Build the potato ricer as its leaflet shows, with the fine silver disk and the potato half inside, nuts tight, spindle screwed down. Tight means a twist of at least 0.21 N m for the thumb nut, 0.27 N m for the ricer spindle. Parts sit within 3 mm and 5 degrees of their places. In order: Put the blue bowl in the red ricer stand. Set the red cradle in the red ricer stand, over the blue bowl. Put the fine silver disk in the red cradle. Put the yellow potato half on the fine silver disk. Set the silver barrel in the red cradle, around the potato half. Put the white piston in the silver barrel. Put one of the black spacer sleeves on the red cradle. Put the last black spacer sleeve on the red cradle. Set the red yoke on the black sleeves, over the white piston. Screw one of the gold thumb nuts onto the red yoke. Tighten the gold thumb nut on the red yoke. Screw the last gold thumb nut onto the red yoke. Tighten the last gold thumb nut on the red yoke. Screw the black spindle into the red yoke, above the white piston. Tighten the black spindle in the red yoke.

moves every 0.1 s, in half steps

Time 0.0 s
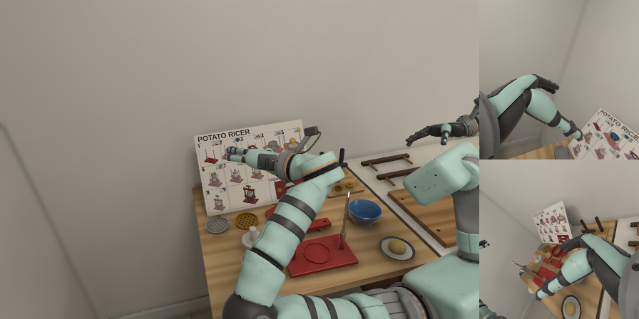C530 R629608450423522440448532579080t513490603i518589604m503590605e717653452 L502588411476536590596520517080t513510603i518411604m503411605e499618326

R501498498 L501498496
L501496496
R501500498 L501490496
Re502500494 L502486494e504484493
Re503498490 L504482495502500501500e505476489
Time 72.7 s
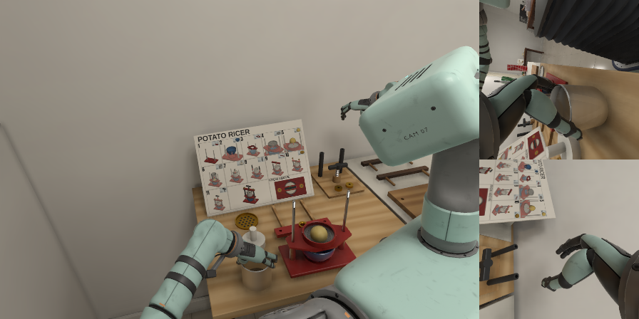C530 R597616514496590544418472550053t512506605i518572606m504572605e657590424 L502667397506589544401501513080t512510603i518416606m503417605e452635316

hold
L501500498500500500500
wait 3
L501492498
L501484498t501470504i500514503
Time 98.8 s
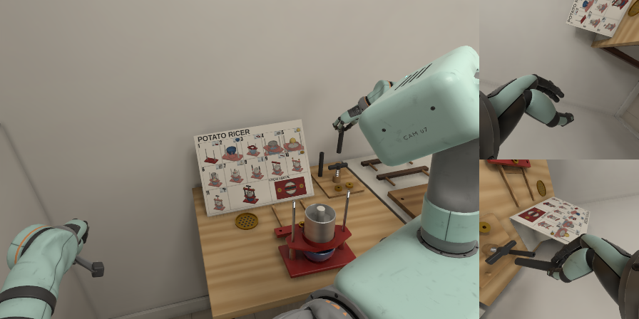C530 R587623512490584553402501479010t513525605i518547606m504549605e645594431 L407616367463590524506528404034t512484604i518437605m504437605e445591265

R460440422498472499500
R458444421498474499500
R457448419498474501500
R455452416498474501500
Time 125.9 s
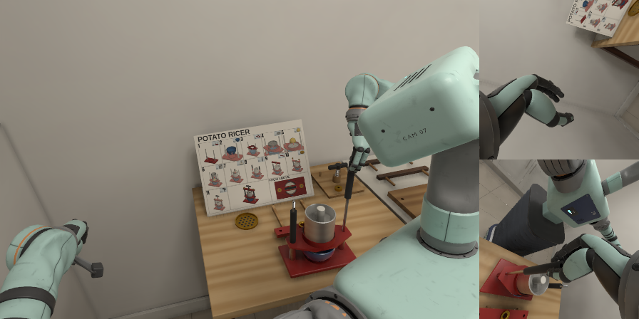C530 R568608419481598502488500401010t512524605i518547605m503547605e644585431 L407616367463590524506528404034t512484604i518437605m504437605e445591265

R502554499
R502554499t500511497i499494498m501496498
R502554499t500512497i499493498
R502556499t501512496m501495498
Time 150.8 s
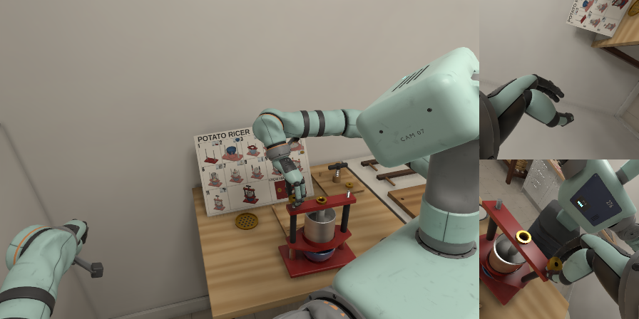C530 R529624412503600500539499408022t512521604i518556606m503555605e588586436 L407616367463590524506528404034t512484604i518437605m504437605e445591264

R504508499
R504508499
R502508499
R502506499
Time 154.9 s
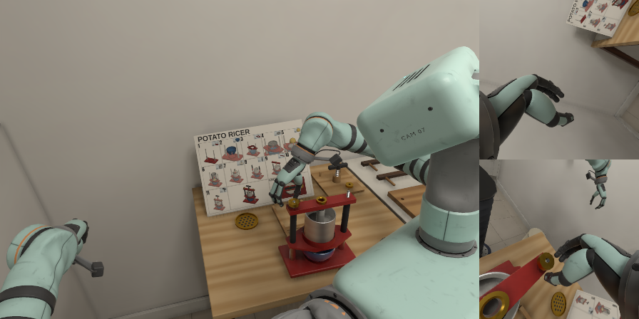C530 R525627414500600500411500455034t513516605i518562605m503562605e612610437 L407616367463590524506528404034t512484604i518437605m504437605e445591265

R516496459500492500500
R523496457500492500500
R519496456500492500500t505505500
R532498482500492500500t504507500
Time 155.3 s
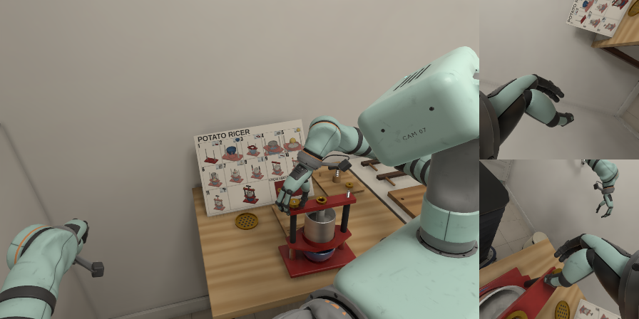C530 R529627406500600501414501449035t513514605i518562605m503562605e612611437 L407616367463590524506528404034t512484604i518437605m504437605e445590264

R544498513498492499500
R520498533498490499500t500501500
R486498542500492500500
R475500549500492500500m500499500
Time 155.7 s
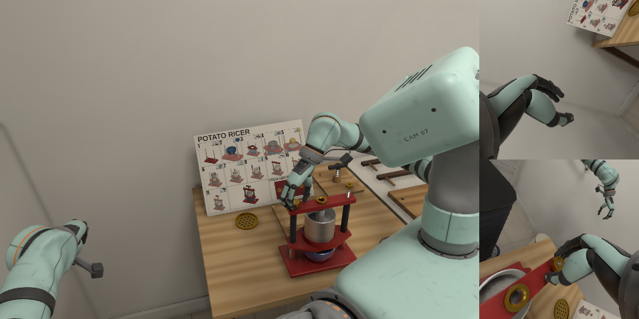C530 R531627413500600500418500443035t513517605i518564606m504565606e616610437 L407616367463590524506528404034t512484604i518437605m504437605e445591264

R478498548500492500500
R471498513502494501500
R468498472502492501500i499496499
R495498459502492501500i500499500
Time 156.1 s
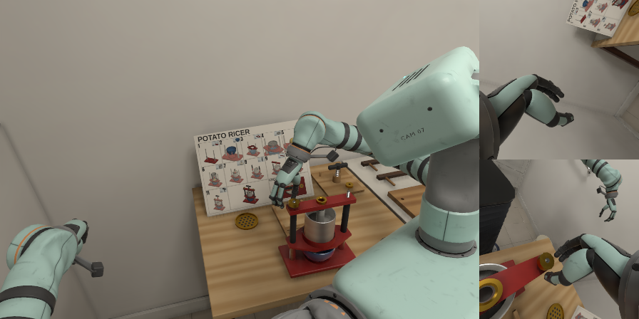C530 R524627413501600500422501438033t513516605i518562605m503563605e609609437 L407617367463590524506528404034t512484604i518437605m504437605e445591265

R523496463499492502500
R530496461499492502500
R526496460500492500500t505504500
R535498485500492500500t505507500e521510498
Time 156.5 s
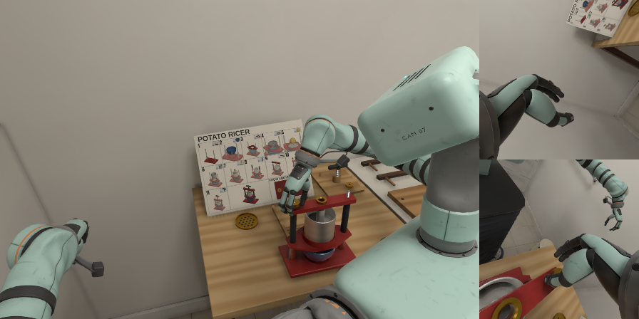C530 R530627406500600501426500433035t512514605i518562606m503563605e611610437 L407616367463590524506528404034t512484604i518437605m504437605e445590264

R542498520500492500500
R513498535498492499500t500501500
R477498537498492499500
R467498542500492500500
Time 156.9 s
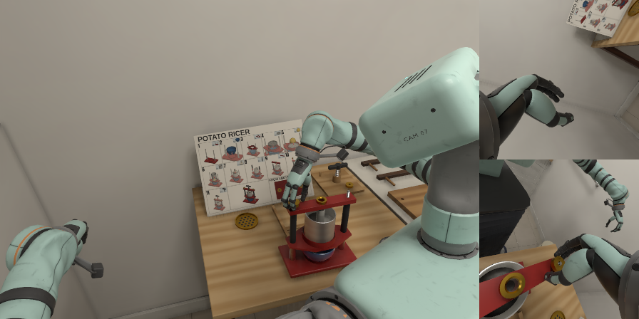C530 R530627413500600500430500429035t513517605i518564606m504565606e613610437 L407616367463590524506528404034t512484604i518437605m504437605e445591264

R469498541502492501500
R471498506502492501500
R476498466500494500500i499496499
R502496457500494500500i500499500
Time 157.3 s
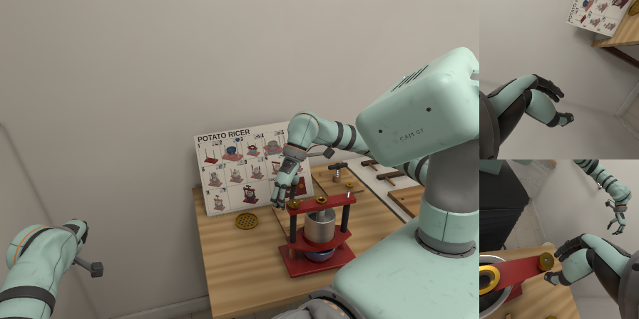C530 R524627412500600500434500425033t513516605i518562605m504563605e606608438 L406617367463590524506528404034t512484604i518437605m504437605e445591265

R530496467502492501500
R537498467500492500500
R533498464499492502500t505504500
R538496492500492500500t505507500
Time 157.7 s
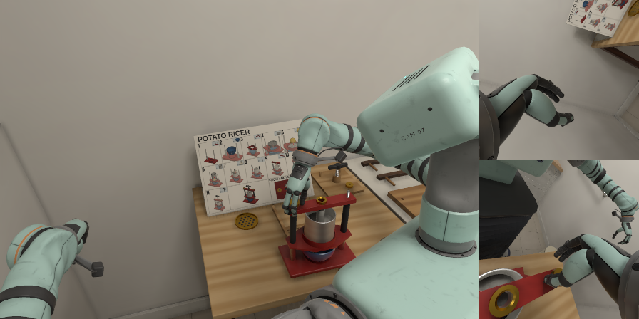C530 R531627406499600501439500421036t512514605i518562606m504563605e609609438 L407616367463590524506528404034t512484604i518437605m504437605e445590264

R538496528498492499500
R504498537498490499500t500501500
R468500532500492500500
R459498534500492500500
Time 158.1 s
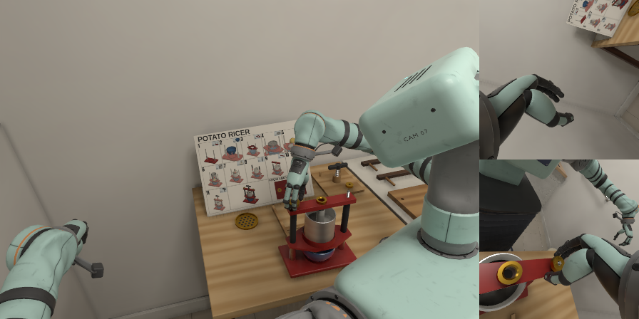C530 R530627413500600500445500417035t513517605i519564606m504564606e610607438 L407616367463590524506528404034t512484604i518437605m504437605e445591264

R465498536500492500500
R471498500502492501500
R483498460502492501500i499497499
R510496457502494501500
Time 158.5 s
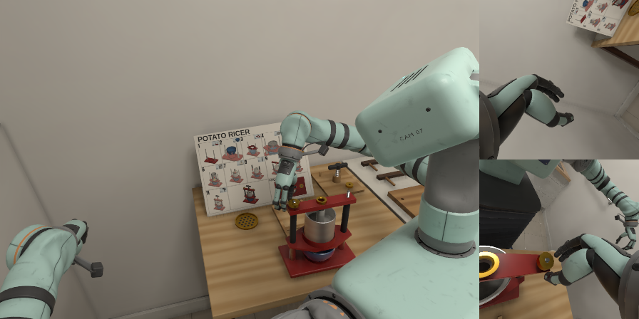C530 R524627411500600500450500413033t513516605i518562605m504563605e602605438 L406617367463590524506528404034t512484604i518437605m504437605e445591265

R537496473502494501500
R543496473499492502500
R540498470498492499500t505504500
R537498500498492499500t505507499
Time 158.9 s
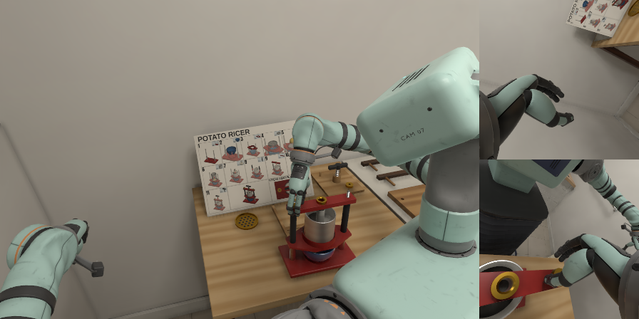C530 R532627407500600501455500411035t512514605i518562605m504563605e608606438 L407616367463590524506528404034t512484604i518437605m504437605e445590264

R530496534500492500500
R498498535500490500500t500501500
R467500520500490500500
R468498503500492500500
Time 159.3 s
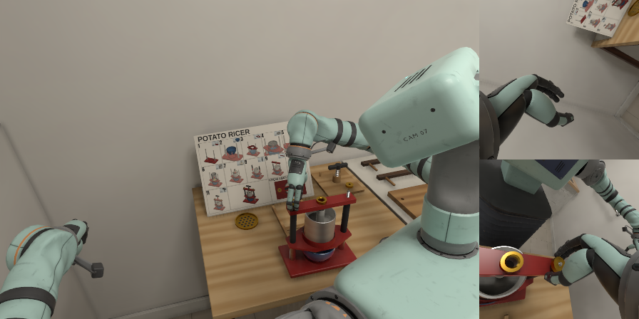C530 R530627413500600500462500408034t513516604i518562605m504564606e607604438 L407616367463590524506528404034t512484604i518437605m504437605e445591264

R486496492500494500500
R501498490
hold
R505496497
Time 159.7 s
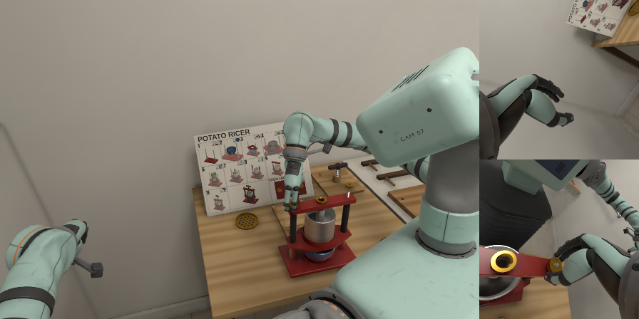C530 R529627411500600500464500407033t513516605i518562605m504563605e604604438 L407616367463590524506528404034t512484604i518437605m504437605e445590264

hold
hold
R500498492
R503496484500498500500
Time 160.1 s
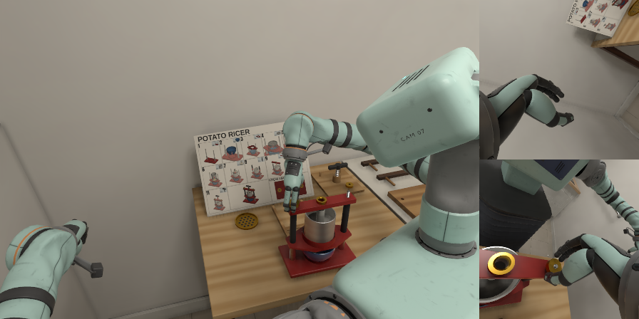C530 R529627410500600500464500407035t513514605i518562605m504563605e604604438 L406617367464590524506528404034t512484604i518437605m504437605e445591264

R515496475e503512497
R531498473500496500500
R537498502500496500500t501506499
R529498536500496500500t501505499
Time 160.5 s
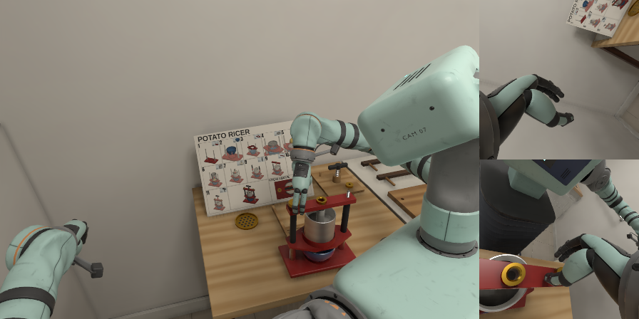C530 R534627409500600500466500406034t513516604i518562605m504563605e608605438 L407616367463590524506528404034t512484604i518437605m504437605e445590264

R496498536500494500500t500501500
R461498520
R450498521500496500500
R456498523502496501500
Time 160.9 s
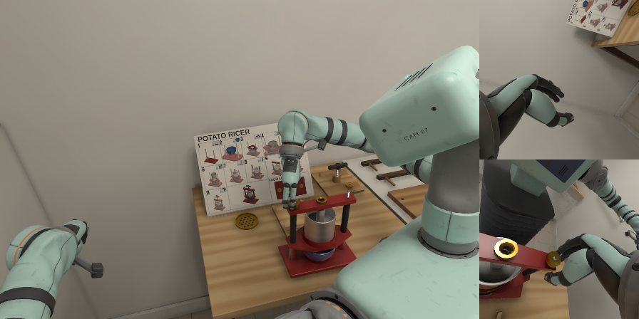C530 R526627415500600500470500405036t513516605i518566605m504563605e602602438 L407616367463590524506528404034t512484604i518437605m504437605e445591265

R474498490502496501500
R494496457i500497500
R521496462499496502500
R540496483499494502500
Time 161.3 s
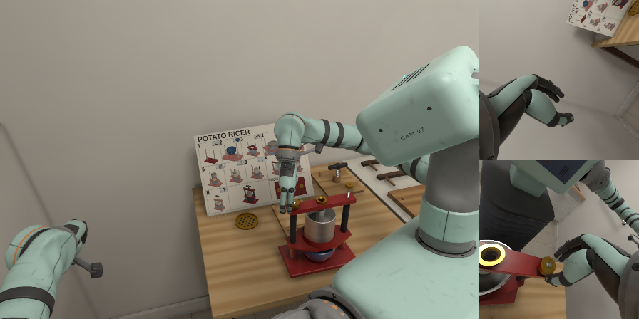C530 R526627410500600500473500404036t510514605i518562605m504563605e599603438 L406617367464590524506528404034t512484604i518437605m504437605e445590264

R547498482500496500500i500501500
R543498479500496500500t505504500
R536496506500496500500t505507500
R522498538498496499500
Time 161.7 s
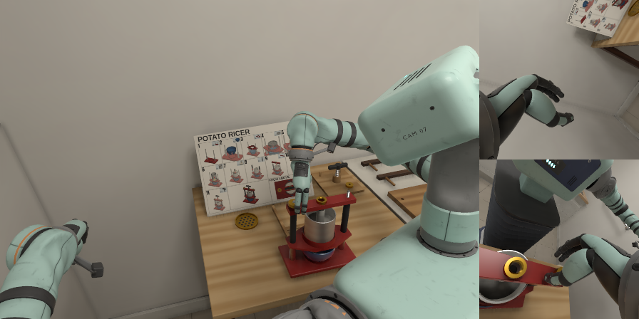C530 R534627409499600501476501403035t513515605i518563605m504563605e606603438 L407616367463590524506528404034t512484604i518437605m504437605e445590264

R490498535498494499500t500501500
R460498516
R449498517502496501500
R453498518502496501500i500499500
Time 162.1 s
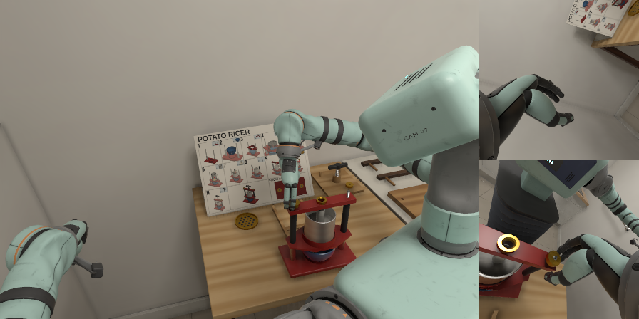C530 R526627415500600500480500402036t513516605i518567605m504563605e600600438 L407616367463590524506528404034t512484604i518437605m504437605e445591265

R475498486502496501500
R501498454502496501500
R525496464500496500500
R544496486499496502500e528514504
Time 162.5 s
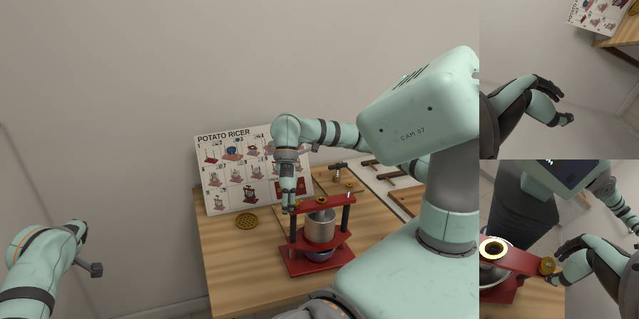C530 R527627409500600501483500401036t509514605i518563605m504563605e597600437 L406617367463590524506528404034t512484604i518437605m504437605e445590264

R548498487500496500500
R544498484498496499500t505504500
R535496510498494499500t506507500
R520496539t503507499
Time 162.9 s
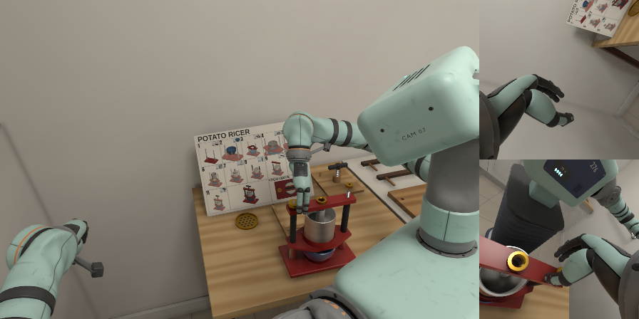C530 R534627411499600500487500401034t513516605i518562605m504563605e604602438 L407616367463590524506528404034t512484604i518437605m504437605e445590264

R489498532500496500500t500502500
R459500511500494500500t499500500
R447498512
R451498513502496501500
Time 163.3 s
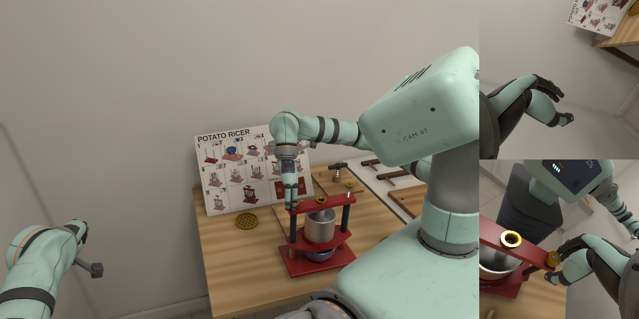C530 R526627414500600500490500400035t513517605i518566605m504563605e597599438 L407616367463590524506528404034t512484604i518437605m504437605e445591265

R475498485502496501500
R505496456502496501500t500499500
R531496465499496502500
R545498490499496502500
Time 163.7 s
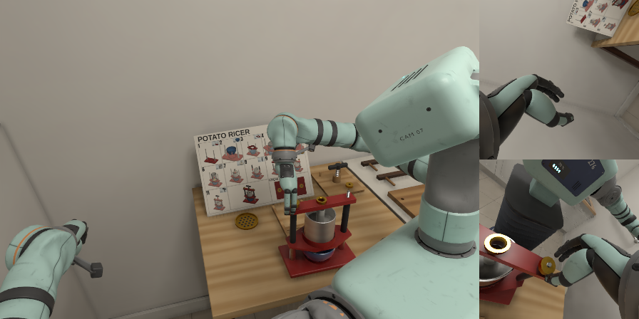C530 R527627409499600500494500400037t510513605i518563605m504563605e595599437 L406617367464590524506528404034t512484604i518437605m504437605e445590264

R548498493500496500500
R547496489498496499500t504504500
R533496514498496499500t505507500
R515498542500496500500
